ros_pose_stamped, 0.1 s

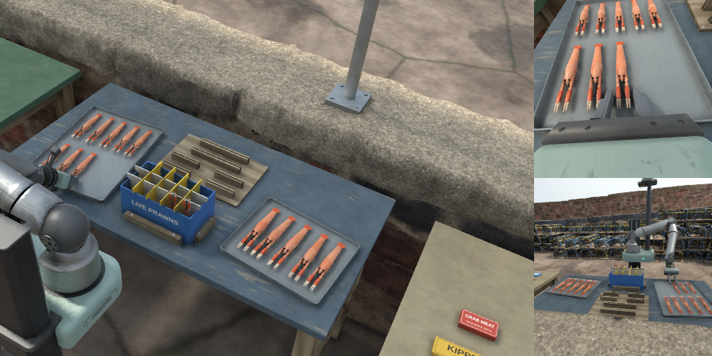R 421 358 22, 76 9 -65, 12 -99 0, 36. Base. Camera -639 -761 1401, 69 27 -67, 45 -88 11
pose: {position: {x: 0.4211, y: 0.3580, z: 0.0217}, orientation: {x: -0.905, y: -0.055, z: -0.420, w: 0.027}}
gripper: {position: 0.0356}
base: {forward: 0.0000, left: 0.0000, turn_left: 0.000}

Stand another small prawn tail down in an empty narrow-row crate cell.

pose: {position: {x: 0.4211, y: 0.3578, z: 0.0220}, orientation: {x: -0.905, y: -0.059, z: -0.420, w: 0.028}}
gripper: {position: 0.0306}
base: {forward: 0.0000, left: 0.0001, turn_left: 0.000}
